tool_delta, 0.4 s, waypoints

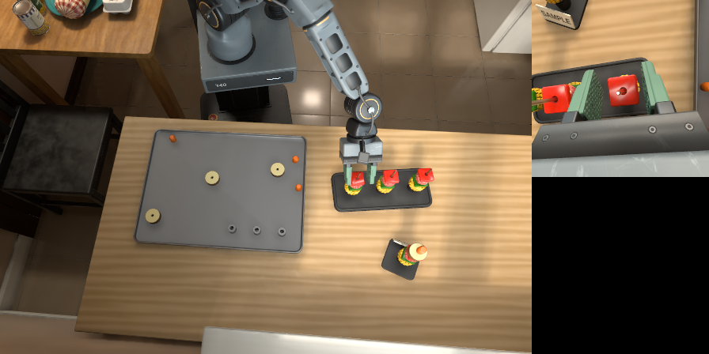R 208 891 328, 3 71 -70, -100 0 -5, 47. Camera 1865, -3 94 35, 100 4 0

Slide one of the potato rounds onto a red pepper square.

R539531444500500501508
